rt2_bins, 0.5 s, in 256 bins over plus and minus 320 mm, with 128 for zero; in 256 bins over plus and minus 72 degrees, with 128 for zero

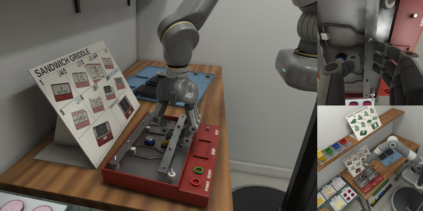R 482 370 928, -5 -1 -100, -100 1 5, 16, tips 0 -23 175, 30 16 178, 0 16 178, -30 16 178. Base. Camera 403 980 1301, 20 -89 -42, -97 -23 3

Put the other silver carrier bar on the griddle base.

0 124 129 138 128 130 127 253 128 128 128 128 128 128 128 128 128 128 128 128 128 128 128
